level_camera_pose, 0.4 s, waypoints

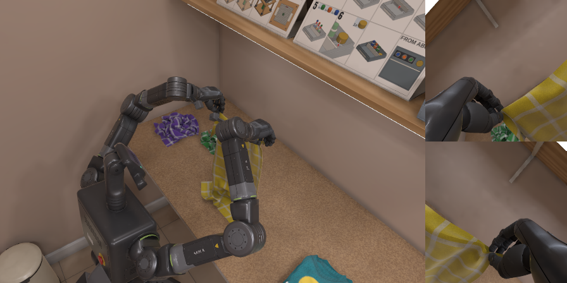R 146 797 892, 22 95 21, 70 -31 65, 0, tips 17 44 122, 22 59 125, 4 58 125, -12 54 122, -28 56 109. L 5 796 1073, 26 95 17, -80 31 -52, 0, tips 14 -44 124, 21 -56 126, 4 -54 124, -13 -49 121, -28 -52 109. Base. Camera 1239, -1 66 75, 100 2 0
R536699473522595521570469565000t500500500i500500500m500500500r500500500l500500500 L501699518526595517420531448000t500500500i500500500m500500500r500500500l500500500 B500500500

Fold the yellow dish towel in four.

R545718480t500510496i499491497m500497498r500501500 L510717525t501495498i499506498r500499500
